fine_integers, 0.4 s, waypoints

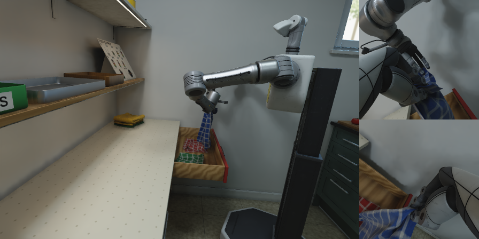R 575 -308 1004, -19 9 -98, 38 -91 -16, 0, tips 16 36 134, 25 51 135, 7 53 136, -12 52 131. L 498 -151 1025, 16 -54 -83, -33 76 -56, 0, tips 17 -40 135, 26 -52 135, 7 -53 137, -11 -51 131. Base. Camera 77 1257 1313, 42 -87 -26, -89 -45 7
57544,-30771,100431,-29363,-6129,2605,0,1614,3591,13417,2452,5089,13462,703,5303,13636,-1161,5180,13127,49797,-15139,102528,-5765,28928,-8991,0,1673,-3995,13486,2647,-5195,13505,728,-5328,13655,-1130,-5135,13112,0,0,0

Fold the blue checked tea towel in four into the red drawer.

57658,-30058,100170,-29245,-6240,2687,0,1710,4748,13085,2255,4470,13175,589,4796,13305,-1160,5266,13162,49828,-14359,102276,-5784,28827,-9071,47,1949,-6281,12599,2172,-4011,12958,597,-4445,13187,-1130,-5185,13085,5,-35,-6
